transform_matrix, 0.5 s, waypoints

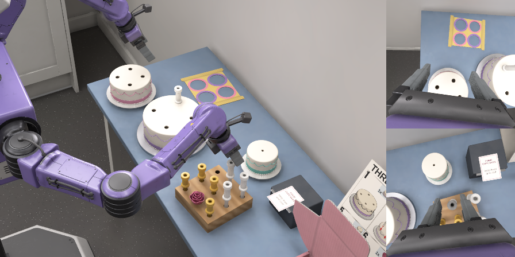R 636 -343 170, 43 2 -90, 4 -100 0, 46. L 609 238 184, 46 -7 -88, -15 -99 0, 94. Base. Camera -41 -1410 1474, 33 65 -69, 89 -45 1
right matrix: 0.904 0.039 0.426 0.636 0.034 -0.999 0.020 -0.343 0.426 -0.004 -0.905 0.170; gripper: 0.046
left matrix: 0.874 -0.152 0.462 0.609 -0.134 -0.988 -0.070 0.238 0.467 -0.001 -0.884 0.184; gripper: 0.094
base: 0.000 0.000 0.000

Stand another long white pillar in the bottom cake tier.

right matrix: 0.904 0.039 0.426 0.636 0.034 -0.999 0.020 -0.343 0.426 -0.004 -0.904 0.125
left matrix: 0.874 -0.151 0.461 0.609 -0.134 -0.988 -0.070 0.238 0.467 0.000 -0.884 0.183
